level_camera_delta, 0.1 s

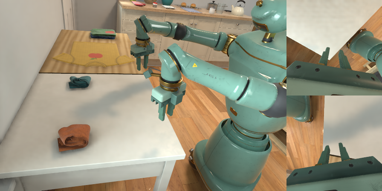R 42 397 891, 9 99 7, -83 12 -55, 30. L 128 397 513, 9 99 8, 77 -12 63, 30. Base. Camera 1280, 7 54 84, 99 -12 0

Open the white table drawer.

R499501500500500500500 L499501500500500500500 B486499500
